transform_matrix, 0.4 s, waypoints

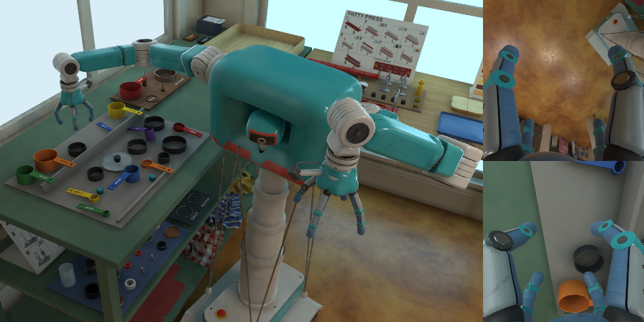R 285 -678 95, -1 0 -100, 58 81 -1, 87, tips 0 -50 123, 50 0 124, 0 50 123, -50 0 123. L 422 371 366, 1 0 -100, 1 -100 0, 126, tips 0 73 123, 73 0 123, 0 -73 123, -73 0 123. Base. Camera 1117 613 987, -68 -45 -58, -60 80 7
right matrix: -0.812 0.584 -0.012 0.285 0.584 0.812 -0.004 -0.678 0.008 -0.010 -1.000 0.095; gripper: 0.087; thumb: 0.000 -0.050 0.123; index: 0.050 0.000 0.124; middle: 0.000 0.050 0.123; ring: -0.050 0.000 0.123
left matrix: 1.000 0.008 0.007 0.422 0.008 -1.000 0.002 0.371 0.007 -0.002 -1.000 0.366; gripper: 0.126; thumb: 0.000 0.073 0.123; index: 0.073 0.000 0.123; middle: 0.000 -0.073 0.123; ring: -0.073 0.000 0.123
base: 0.000 0.000 0.000

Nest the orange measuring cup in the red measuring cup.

right matrix: -0.994 0.112 -0.008 0.345 0.112 0.994 -0.001 -0.658 0.008 -0.002 -1.000 0.095; gripper: 0.086; index: 0.051 0.000 0.124
left matrix: 1.000 0.017 0.006 0.422 0.017 -1.000 0.002 0.370 0.006 -0.002 -1.000 0.366
